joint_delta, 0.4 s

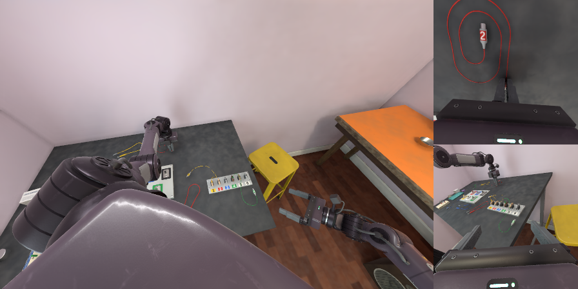R joints 37 55 -69 88 -36 35 -141, 440 -100 917, 3 92 -39, 97 -13 -22, 110. L joints 23 29 40 42 -35 -81 -149, 422 589 793, -7 -6 -100, 70 -71 0, 4. Torso joints 832. Base. Camera 118 41 1537, 52 34 -78, 55 -84 0

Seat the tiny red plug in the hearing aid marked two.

R500501500501500500500500 L496495510516490488505496 B500500500
